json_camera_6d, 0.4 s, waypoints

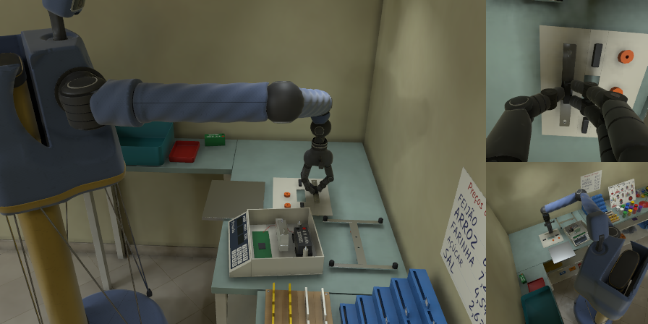R 290 100 1823, 1 87 49, -100 -2 5, 7, tips 0 -15 176, 15 14 178, -15 14 178. Base. Camera 1048, -1 -87 -49
{"arm": {"position": [0.290, 0.100, 1.823], "rotation": [-0.057, 0.490, -0.870, -0.998, -0.021, 0.053], "gripper": 0.007, "thumb": [0.000, -0.015, 0.176], "index": [0.015, 0.014, 0.178], "middle": [-0.015, 0.014, 0.178]}, "base": [0.000, 0.000, 0.000]}

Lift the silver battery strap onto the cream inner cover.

{"arm": {"position": [0.291, 0.126, 1.838], "rotation": [-0.043, 0.495, -0.868, -0.999, -0.007, 0.046], "gripper": 0.000, "thumb": [0.000, -0.003, 0.171], "index": [0.015, 0.003, 0.174], "middle": [-0.015, 0.005, 0.174]}, "base": [0.001, 0.000, 0.000]}
